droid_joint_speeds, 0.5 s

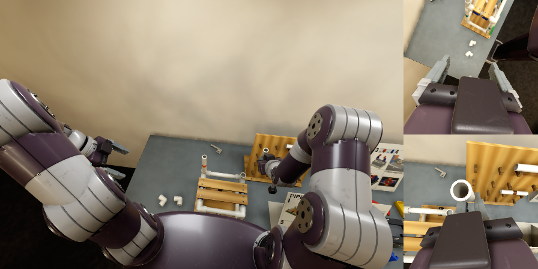R joints 9 13 45 122 -10 -45 -15, 436 -223 323, 70 1 -71, 19 -96 18, 20. L joints 55 11 15 116 -153 -61 33, 278 344 441, 13 -49 -86, -97 -26 0, 94. Torso joints 879. Base. Camera 17 11 989, 62 8 -78, 13 -99 0

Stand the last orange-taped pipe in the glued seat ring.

[-0.23, 0.08, 0.00, 0.06, -0.28, 0.07, 0.35, 1.00, 0.00, 0.00, 0.00, 0.00, 0.00, 0.00, 0.00, 0.00, 0.000, 0.000, 0.000, 0.000]
